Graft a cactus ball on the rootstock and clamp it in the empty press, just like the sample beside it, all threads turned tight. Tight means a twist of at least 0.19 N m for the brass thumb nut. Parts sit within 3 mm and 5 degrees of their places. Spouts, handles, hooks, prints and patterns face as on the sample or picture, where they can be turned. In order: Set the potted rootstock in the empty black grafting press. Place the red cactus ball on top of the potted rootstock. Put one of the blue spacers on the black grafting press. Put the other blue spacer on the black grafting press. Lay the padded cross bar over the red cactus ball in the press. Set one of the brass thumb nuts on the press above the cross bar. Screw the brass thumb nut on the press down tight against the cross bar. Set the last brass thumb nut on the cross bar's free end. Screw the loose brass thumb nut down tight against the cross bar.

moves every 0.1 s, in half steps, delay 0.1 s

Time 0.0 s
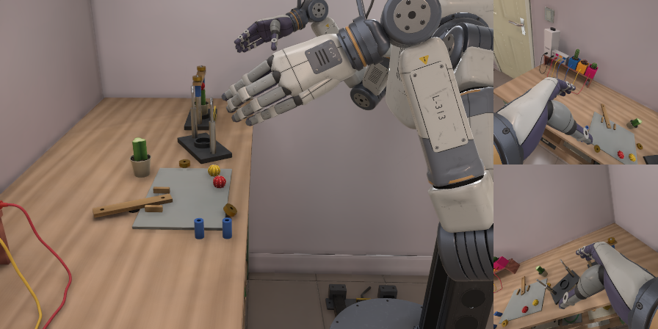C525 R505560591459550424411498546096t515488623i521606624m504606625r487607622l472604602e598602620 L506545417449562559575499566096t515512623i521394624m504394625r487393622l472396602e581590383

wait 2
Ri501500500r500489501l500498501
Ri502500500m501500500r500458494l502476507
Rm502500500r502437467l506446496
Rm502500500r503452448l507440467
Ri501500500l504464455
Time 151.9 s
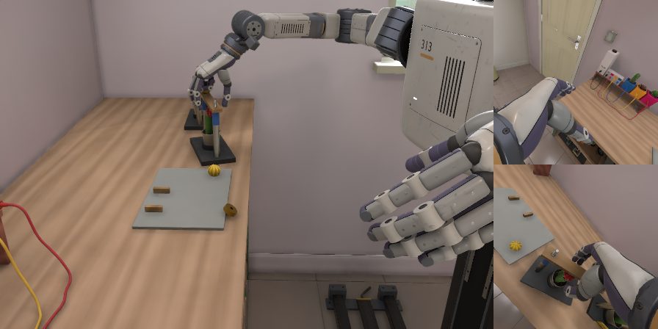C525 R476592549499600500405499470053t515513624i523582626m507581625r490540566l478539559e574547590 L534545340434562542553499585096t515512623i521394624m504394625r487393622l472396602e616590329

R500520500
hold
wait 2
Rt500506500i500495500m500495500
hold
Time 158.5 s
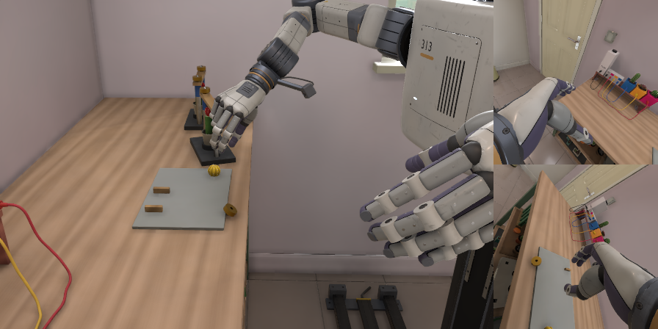C525 R489593477457590495463478410048t515515625i524579626m507578625r490540566l479539559e542536580 L534545340434562542553499585096t515512623i521394624m504394625r487393622l472396602e616590329

R519590426525478520500
R514586451519482519500
R507570474511488514500
R503542493504494507500
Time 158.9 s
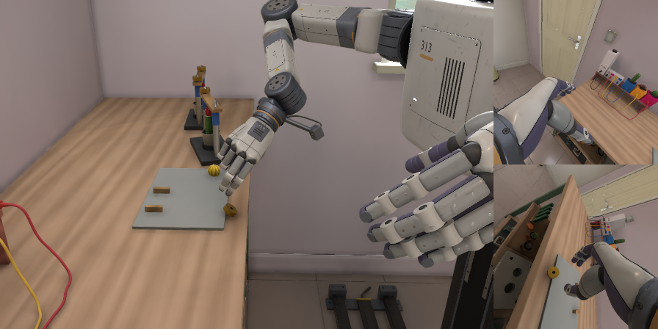C525 R492609464447585501478488403048t515515625i524579626m507578625r490540566l478539559e522539565 L534546340434562542553499585096t515512623i521394624m504394625r487393622l472396602e616590329

hold
hold
R498500501
hold
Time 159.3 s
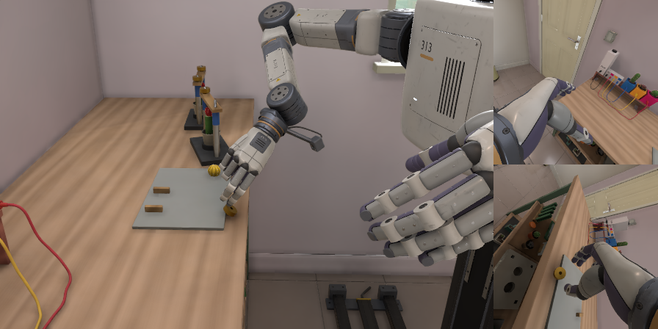C525 R492613463445584501480488403048t515515625i524579626m507578625r490540566l478539559e521543563 L534545340434562542553499585096t515512623i521394624m504394625r487393622l472396602e615590329

R498512501t500503500i500498500m499499500
R500532500t500505500i500497500m499498500r500501498l500500499e494514490
R499546498t500502500i500499500r500501500l501500500
R499546498t500504499i500498499m500497499r500500499l501500499
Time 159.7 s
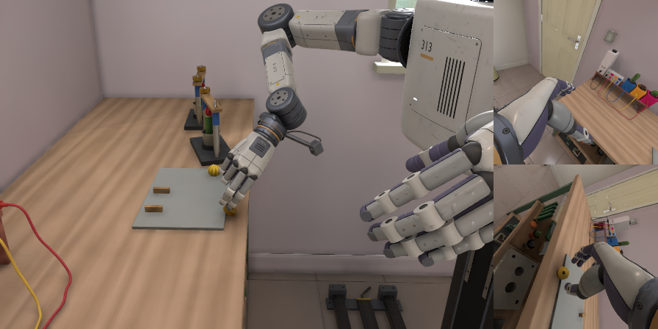C525 R492617463445584502479488403043t515518625i524576626m506577625r490541565l478539559e520544563 L534545340434562542553499585096t515512623i521394624m504394625r487393622l472396602e616590329

R499534498i500498500m500499500r500500501l500500501
Rt500504500i500497500m500499500r500500499l500500499
Rt500498500i500499500r500500501l500500501
R500498500501500502500
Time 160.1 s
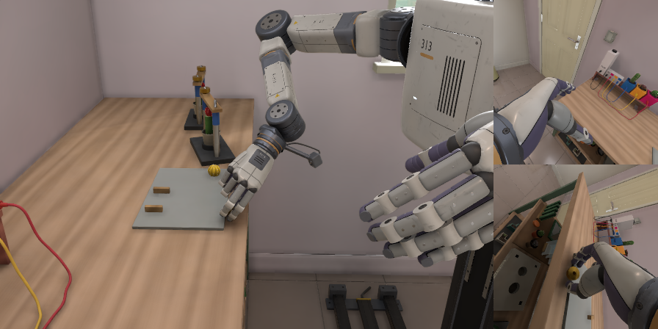C525 R492622463445584502480488403038t515522624i524574625m506575625r490541565l479539559e519548561 L534545340434562542553499585096t515512623i521394624m504394625r487393622l472396602e616590329

Ri500501500
hold
Rt500504500i500496500m500495500
hold
Rt500504500i500496500m500495500
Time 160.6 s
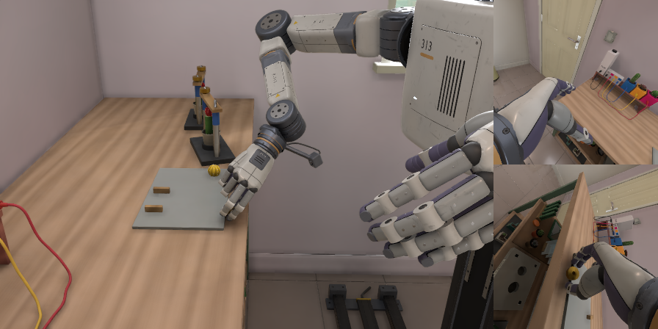C525 R492622463445583502480489403039t515520624i524574625m506574625r490540566l479539560e519548561 L534545340434562542553499585096t515512623i521394624m504394625r487393622l472396602e616590329

Rt500503500i500496500m500495500
Rt500503500i500496500m500495500
Rt500503500i500496500m500495500
Rt500503500i500496500m500495500
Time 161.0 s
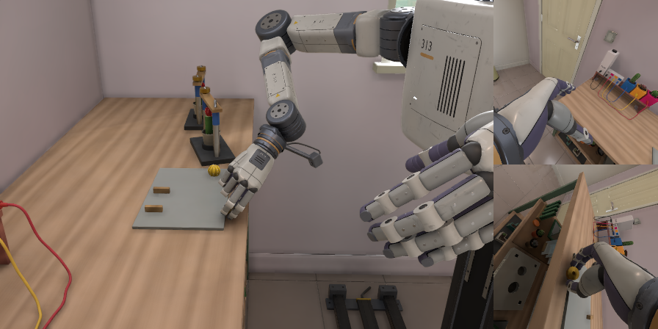C525 R492622463445583502480489403028t515524624i524568625m506567625r490540566l479539560e519548561 L534545340434562542553499585096t515512623i521394624m504394625r487393622l472396602e616590329

Rt500499500i500496500m500498500
Rt500501500i500499500
Rt500508498i500498499m500497498r500500499l500500499
Rt501515497i499496499m500495498r500500497l501500497
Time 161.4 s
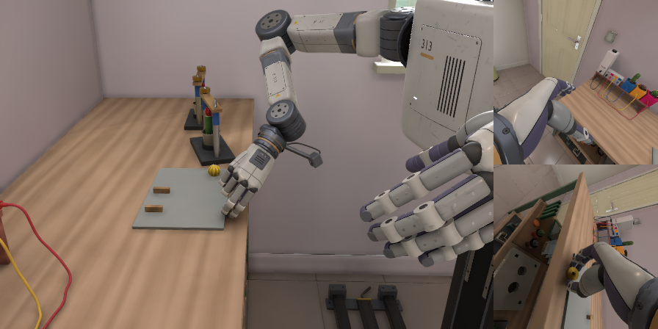C525 R492622463445583502480489403026t515524624i524565625m506564626r490540566l479539560e519548561 L534545340434562542553499585096t515512623i521394624m504394625r487393622l472396602e616590329

Rt501513497
Ri499494499m500494498r500500497l501501497
Rr500500497
Rl500500498
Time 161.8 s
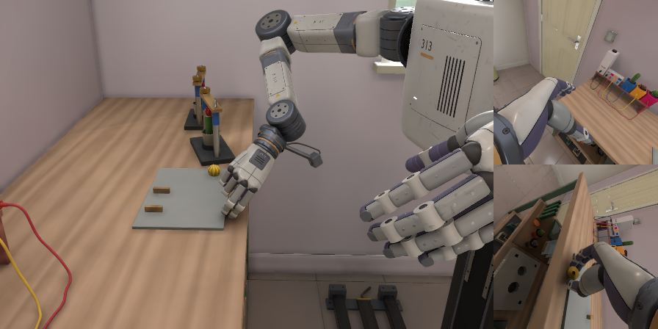C525 R492622463445583502480489403023t516527624i524565626m506564625r490540562l479540556e519548561 L534545340434562542553499585096t515512623i521394624m504394625r487393622l472396602e616590329

Ri499494498r500500497l500500498
hold
Rr500501497l500501498
R500488500499500498500
R499468503500498496500
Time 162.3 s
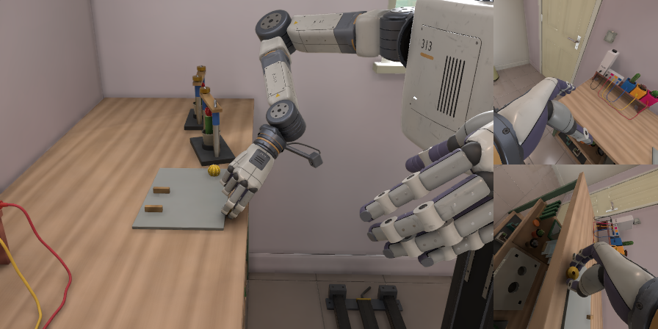C525 R492622463445583502480489403022t515527624i524565625m506564625r490541559l479540553e519548561 L534545340434562542553499585096t515512623i521394624m504394625r487393622l472396602e616590329

R497440509501496490500r500501498l500501498
R492420524501490480500e528414532 Le499500498
R492412536498488475500r500501499e543400541
R491424541496488476500t501513497i499493498m500493497r499501499
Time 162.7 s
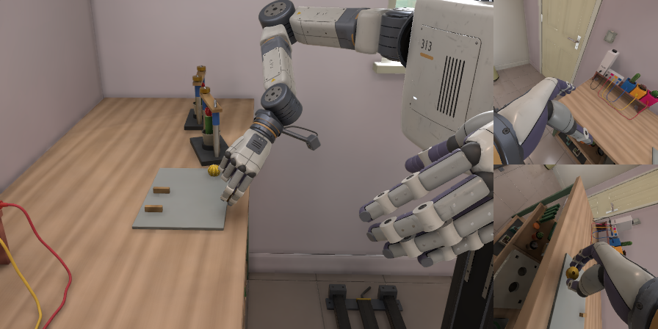C525 R491613465451587501482491402023t515527624i524565625m506564625r490542556l478542551e522539565 L534545340434562542553499585096t515512623i521394624m504394625r487393622l472396602e616590329

R492440543499490479500t501515496i499492498m500492497
R488448544500490481500t501516496
R487452546499492484500r500501500e546446523
R485452550500492488500e552486536
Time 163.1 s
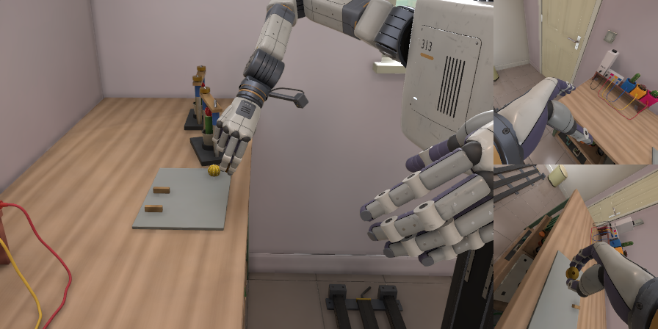C525 R490600473464593496488491401022t515527624i524564625m506563625r490543556l478542551e531522571 L534545340434562542553499585096t515512623i521394624m504394625r487393622l472396602e616590329

R489456553501492490500e553530545
R490452561503490493500e556552547
R488448577507488496500e561566546
R486444592511486498500e563564543
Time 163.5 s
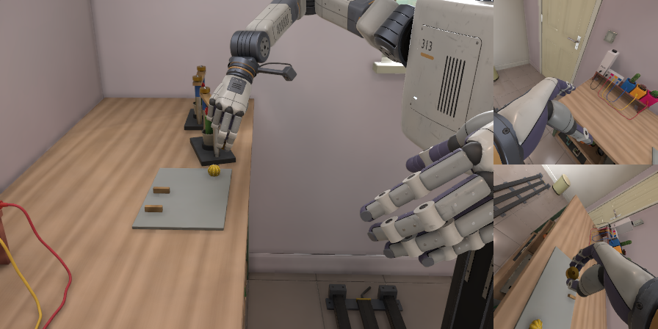C525 R488591484470595494493492401022t515527624i524564625m506564625r490543556l478542551e541525578 L534545340434562542553499585096t515512623i521394624m504394625r487393622l472396602e616590329

R484444601512486497500e550550530
R481448603512488492500
R477452605512488485500
R476458606509488477500
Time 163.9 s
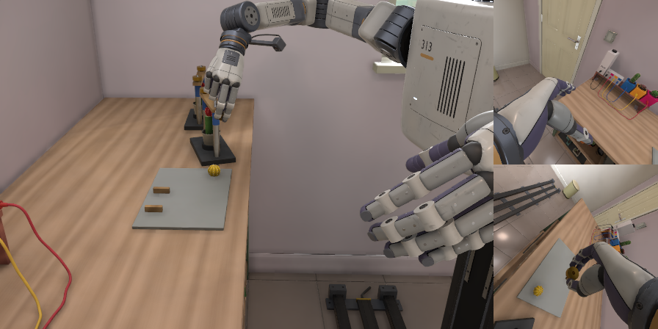C525 R485580502473596498502498400022t515527624i524564625m506564625r490543556l478542551e552535585 L534545340434562542553499585096t515512623i521394624m504394625r487393622l472396602e615590329

R475460609507488470500
R476468606504488469500
R477480601502490470500
R482498576502492477500
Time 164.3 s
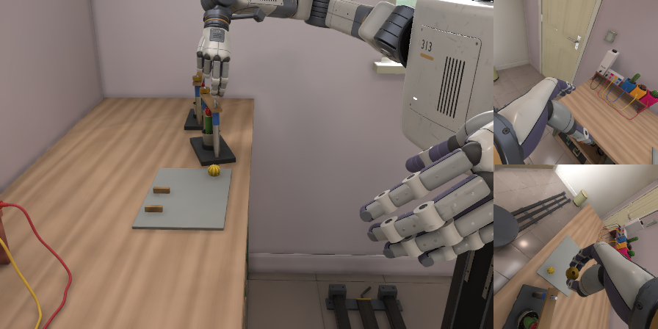C525 R481572523489599499510500400022t515527624i524564625m506564625r490543556l478542551e551534585 L534545340434562542553499585096t515512623i521394624m504394625r487393622l472396602e615590329

R489514543503496486500
R495520515
R499516503
hold
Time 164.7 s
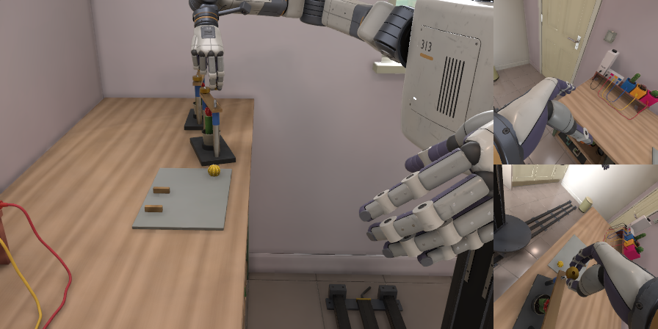C525 R479574534500600499514499401022t515527624i524564625m506564625r490543556l478542551e548533583 L534545340434562542553499585096t515512623i521394624m504394625r487393622l472396602e615590329

hold
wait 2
Rt502516496
hold
hold
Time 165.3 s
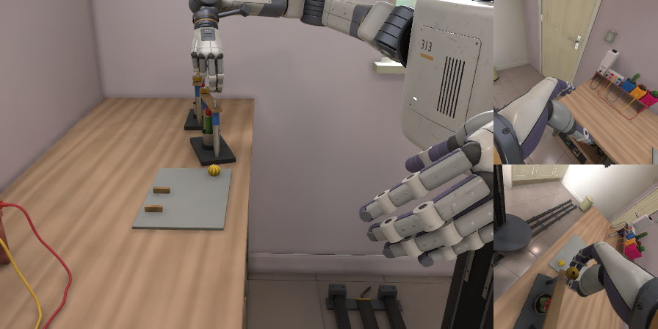C525 R479574534500600500514500401022t515527624i524564625m506564625r490543556l478542551e548533583 L534545340434562542553499585096t515512623i521394624m504394625r487393622l472396602e615590329

R497514499
R497526499
R497530499
R497524499
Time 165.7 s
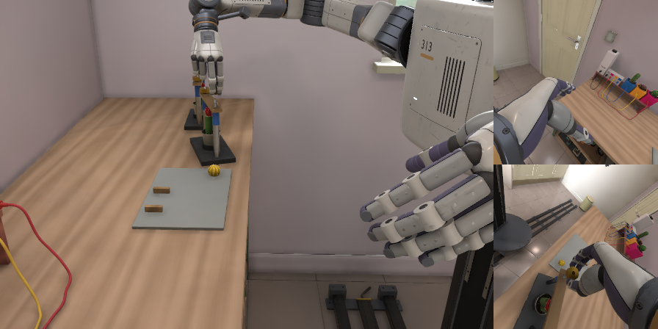C525 R479577533500600500514500401022t516527624i524565625m506564625r490543556l478542551e548533583 L534545340434562542553499585096t515512623i521394624m504394625r487393622l472396602e615590329

R500518500
R500514500
hold
hold
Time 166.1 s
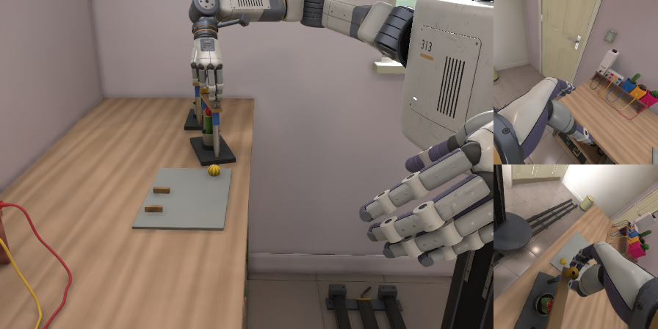C525 R479581533500600500513500401022t516527624i524565625m506564625r490543556l478542551e548534583 L534545340434562542553499585096t515512623i521394624m504394625r487393622l472396602e615590329

hold
R502504499
R502510499
R500514500
R500512500
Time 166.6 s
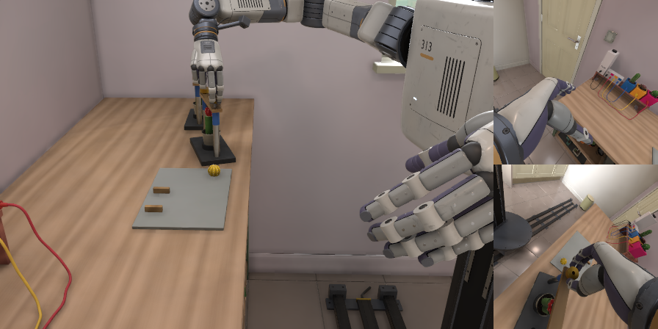C525 R479582533500600500513500401022t516527624i524565625m506564625r490543556l478542551e548534583 L534545340434562542553499585096t515512623i521394624m504394625r487393622l472396602e615590329

R500508500
hold
hold
R500502500499522498500t502515496m500493498
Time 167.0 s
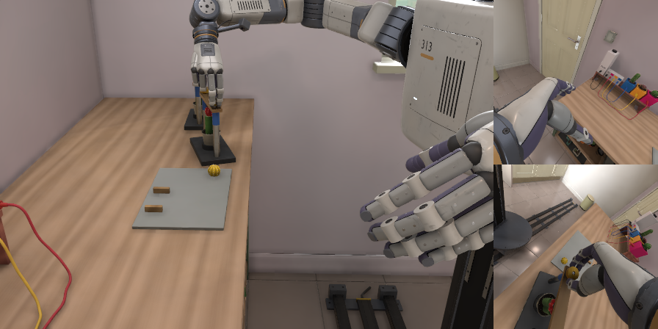C525 R479583533500600500514500401022t516527624i524564625m506563625r490543556l478542551e548534583 L534545340434562542553499585096t515512623i521394624m504394625r487393622l472396602e615590329

R500502500500548500500
R501502502500580500500t502514497m499494498
R503502501500602500500t502513497i499493498
R502502499500614500500e581548522
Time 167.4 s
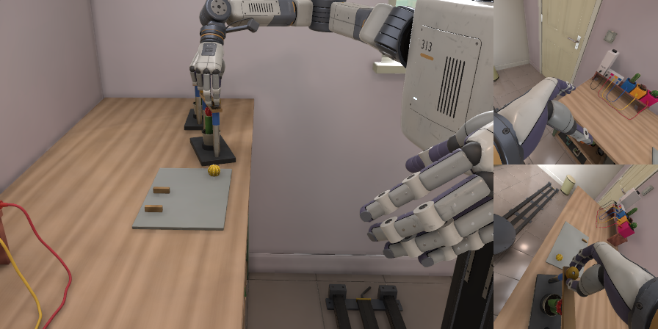C525 R479583534500600500477501403022t516527624i524564625m506563625r490543556l478542551e554538586 L534545340434562542553499585096t515512623i521394624m504394625r487393622l472396602e615590329

R502502499500612500500m500494498
R502502499498610501500
R502502499498606501500e528520503
R502502499501604502500
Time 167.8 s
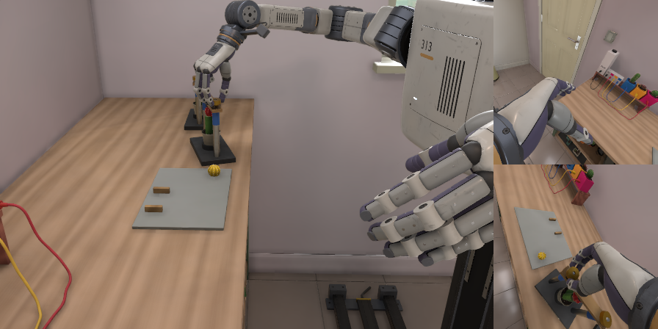C525 R479583534500600500418500443022t515527624i524564625m506564625r490543556l478542551e567545589 L534545340434562542553499585096t515512623i521394624m504394625r487393622l472396602e615590329

R502500499500606500500t504512497i499494498
R502500499500608500500
R501500497500612500500
R501500497503616501500
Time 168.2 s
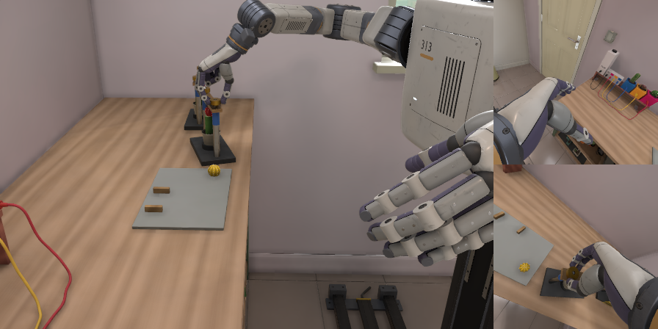C525 R479583534501600499401501510022t516527624i524565625m506564626r490543556l478542551e565544589 L534545340434562542553499585096t515512623i521394624m504394625r487393622l472396602e615590329

R501500497503620501500e392438458
R501500497500622500500
R499498498500620500500e394434440
R499500498502622499500
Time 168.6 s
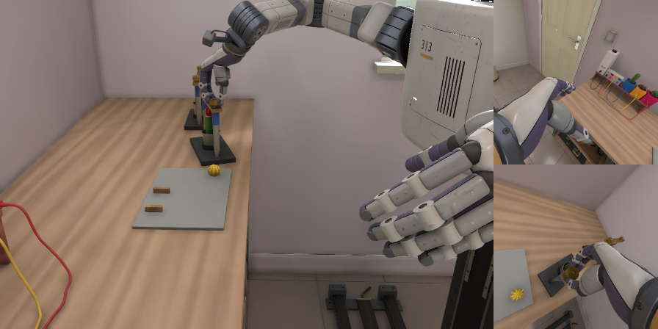C525 R479584534500600499438501578022t516527624i524565625m506564626r490543556l478542551e547534583 L534545340434562542553499585096t515512623i521394624m504394625r487393622l472396602e615590329

R499498498503620498500
R499500498502618499500e429470441
R499498498502602499500t501511497e450466451
R499498498502580499500
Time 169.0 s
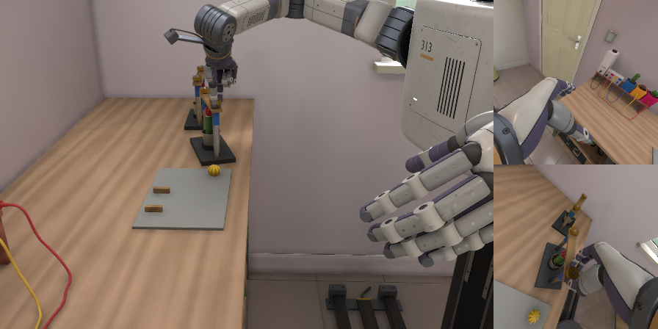C525 R479584534500600499511501599022t516527624i524565625m506564626r490543556l478542551e531526571 L534545340434562542553499585096t515512623i521394624m504394625r487393622l472396602e615590329

R499498498502546499500e481482479
hold
hold
hold
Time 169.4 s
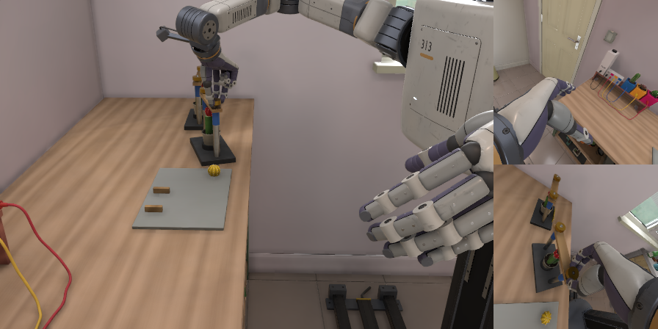C525 R479583534500600500538500593022t516527624i524565625m506564626r490543556l478542551e526522566 L534545340434562542553499585096t515512623i521394624m504394625r487393622l472396602e615590329

R498498501500496500500t502510498m500495498
R498500501500484500500t501505499i499497499m500498499
R500500500500450500500t500499500i500501500m500501500
R500500500498416501500t500498500i500503500m500503500
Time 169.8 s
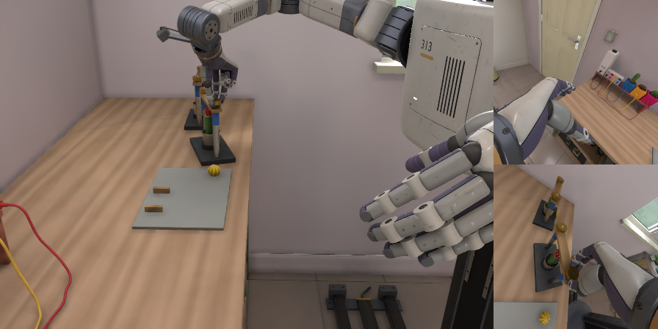C525 R479583534500600500531500595023t516526624i524565625m506564626r490543556l478542551e526522567 L534545340434562542553499585096t515512623i521394624m504394625r487393622l472396602e616590329

R500498500498392501500t500496500i500504500m500504500e554514546
R500500500500388500500t500495500i500505500m500508500r500499502l500499501
R500500500501388502500t499497500r500498506l501498506
R500502500500386500500m501503499r500499504l500499504
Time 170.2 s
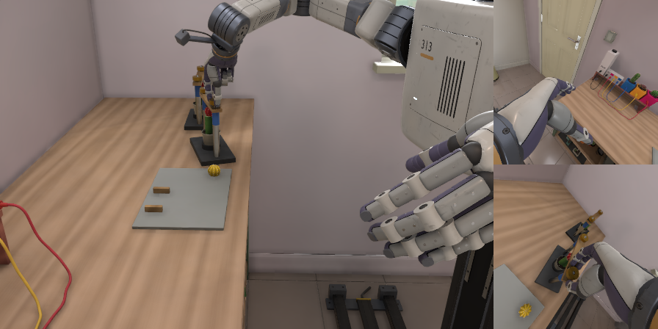C525 R479583533500600500463500593034t516522624i524571625m506571626r490542557l478541551e536524575 L534545340434562542553499585096t515512623i521394624m504394625r487393622l472396602e615590329

R501500502500386500500r500497504l500499502
R501500502500388500500r500498504l501498503
R501500502498388501500
R501500502498388501500
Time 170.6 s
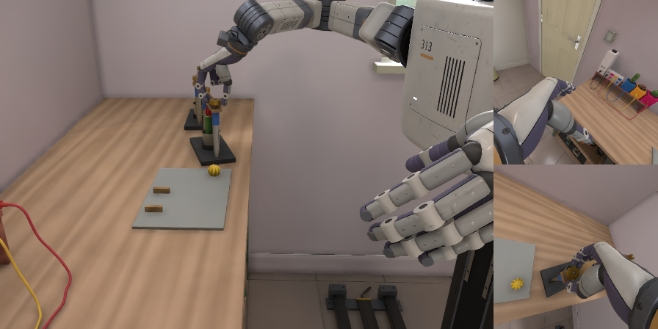C525 R479583533501600500409501541036t515521624i524572625m507572625r490539563l479538557e554537586 L534545340434562542553499585096t515512623i521394624m504394625r487393622l472396602e615590329

R501500502498392501500r500501502l500500501
R500500500498396501500l500501501
R498502501498398501500
R498502501498398501500l500501501
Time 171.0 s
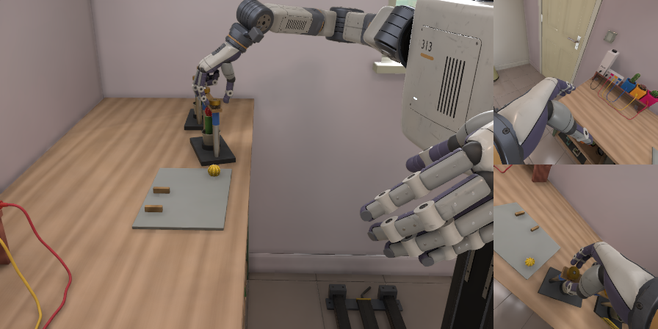C525 R479583533500600501404500471036t515521624i524572625m507572625r490540566l479539559e568546589 L534545340434562542553499585096t515512623i521394624m504394625r487393622l472396602e615590329

R498500501499394498500
R498498501500392500500
R498498501500392500500
R500502500498390501500
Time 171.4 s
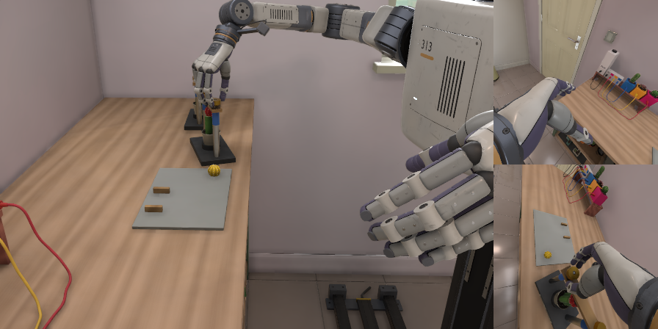C525 R479583534500600501446500416036t515521624i524572625m507572625r490540566l478539559e564544589 L534545340434562542553499585096t515512623i521394624m504394625r487393622l472396602e615590329

R501500497498394501500
R499500498500408500500
R499498498500434500500e445466474
R500500500
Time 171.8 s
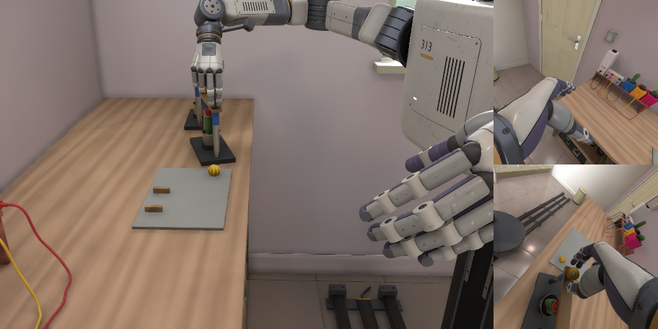C525 R479583534500600500508500400036t515521624i524572625m507572625r490540566l478539559e551536585 L534545340434562542553499585096t515512623i521394624m504394625r487393622l472396602e615590329

R501498502500490500500
hold
hold
Rt500505500i500495500m500496500
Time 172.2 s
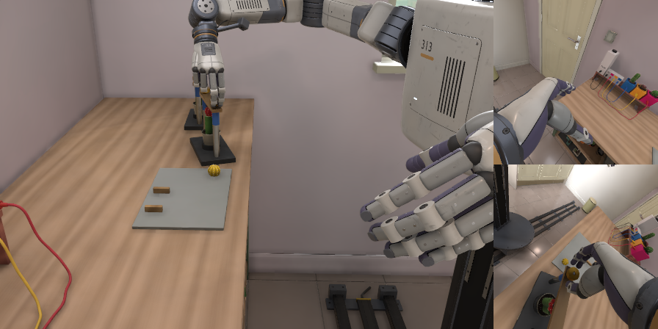C525 R479583534500600500517500402036t515521624i524572625m507572625r490540566l478539559e547533583 L534545340434562542553499585096t515512623i521394624m504394625r487393622l472396602e615590329

R499502498500504500500
R500500500500512500500i500495500m500496500
R500500500500528500500t500501500i500497500m500496500
R500500500500558500500t500503500i499499500m499500500
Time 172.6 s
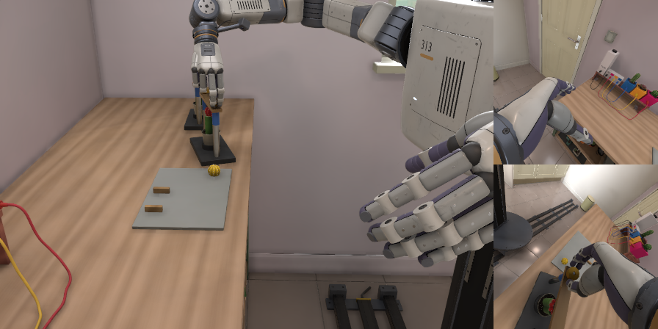C525 R479583534500600500512500401027t515525624i524567625m507568625r490540566l478539559e548534583 L534545340434562542553499585096t515512623i521394624m504394625r487393622l472396602e615590329

R502502499500588500500t501506499i499498499m500499499r500500497l501500497
R503500501500606500500
R501500502500610500500t501506499i500497499m500498500r500500497
R500500500500608500500i500496499m500497500r500500497l500500498
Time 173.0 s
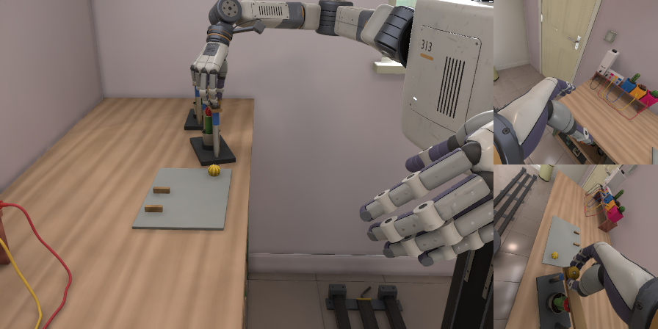C525 R479584534501600500456501410025t514527624i524566625m506568625r490540563l479539557e559541588 L534545340434562542553499585096t515512623i521394624m504394625r487393622l472396602e615590329

R499500498501608502500i499495499m500496499l500500498e542532506
R500500500501604502500r500500497l500501498
R500500500498604501500t502505499l501501498
R500500500500606500500r500501498l500501498
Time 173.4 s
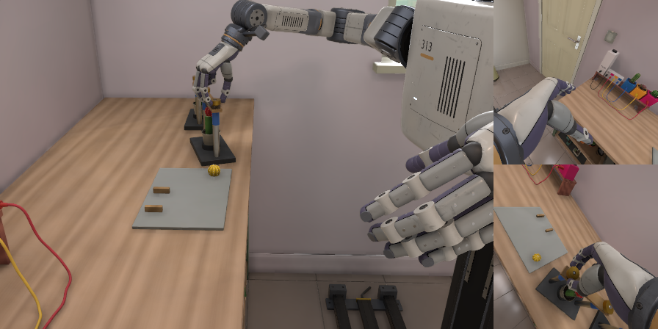C525 R479584534500600500408500461024t514527624i524566625m506567625r490540560l479540554e568547590 L534545340434562542553499585096t515512623i521394624m504394625r487393622l472396602e615590329

R500500500500608500500
R500500500500610500500
R500500500500612500500r500501499l500501499
R500500500500612500500
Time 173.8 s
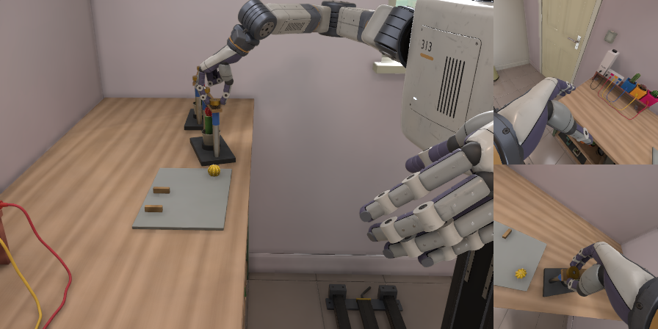C525 R479584534500600499405500531024t515527624i524566625m506567625r490541559l478541553e562542588 L534545340434562542553499585096t515512623i521394624m504394625r487393622l472396602e615590329

R498500501502612499500e396440453
R498500501502612499500
R501498502502612499500
R501500502500612500500e419468440
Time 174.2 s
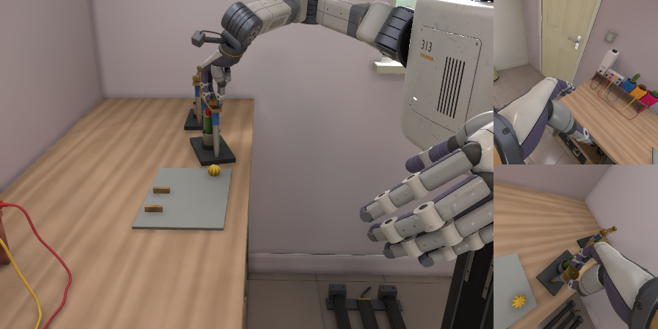C525 R479584534500600500452500588024t515527624i524565625m506566625r490542558l478542552e542531580 L534545340434562542553499585096t515512623i521394624m504394625r487393622l472396602e615590329

R501500502500612500500e430472443
R500500500502600499500e447466451
R501500502502586499500t500507499i500497500e462468460
R501498502500556500500
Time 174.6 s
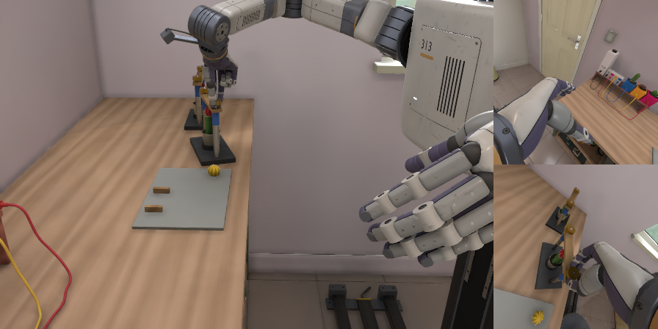C525 R479584534500600500521500598024t515527624i524565625m506566624r490542558l478542552e529525570 L534545340434562542553499585096t515512623i521394624m504394625r487393622l472396602e616590329

R501500502500526500500
R501500502500506500500t500506498m500499499
Rt500505499i500498499m500499500l501499501
hold
R501500502500498500500t500504499i500499500
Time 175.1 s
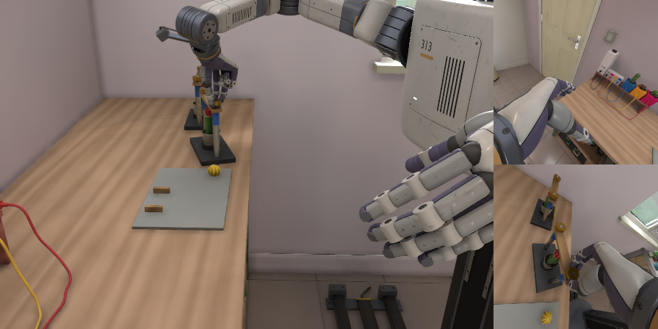C525 R479584534500600500538500593024t514526624i524565625m507566625r490542558l479541552e526522566 L534545340434562542553499585096t515512623i521394624m504394625r487393622l472396602e616590329

R501500502500494500500t500501500i500500501m500500499l500501500
R501500502500480500500t500499500i500501500m500502499e509494506
R500500500500444500500t500497500i500504500m500504500l499501499
R500500500500410500500t500496500i500505500
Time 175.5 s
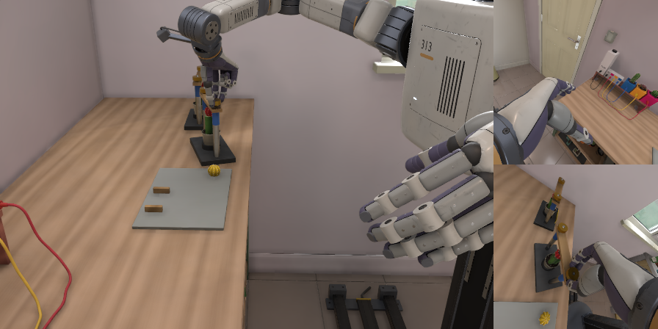C525 R479584534500600500530500595027t515524625i524566626m507567624r490542558l478542552e527522567 L534545340434562542553499585096t515512623i521394624m504394625r487393622l472396602e615590329

R502500499500390500500e557516551
R503500501498386501500t500499500i499504500r500500502l501498502
R500500500498386501500i499502500m500501501l501499503
R500502500500388500500m500502501r500497504l501498505
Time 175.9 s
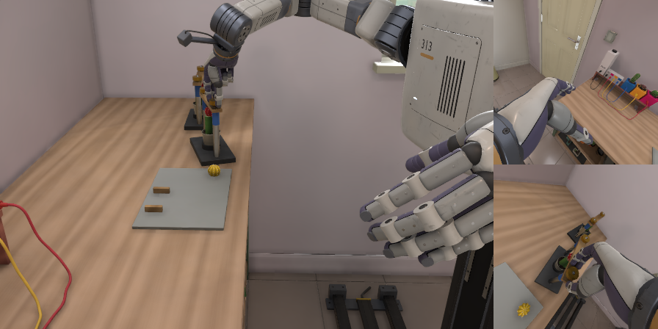C525 R479584534500600500459501591034t514521625i524571626m507570625r490542559l478541553e536525575 L534545340434562542553499585096t515512623i521394624m504394625r487393622l472396602e615590329

R500500500500388500500r500497504
R500500500500386500500l500500503
R501500502498388501500r500500502l500500502
R501500502498390501500l500500502
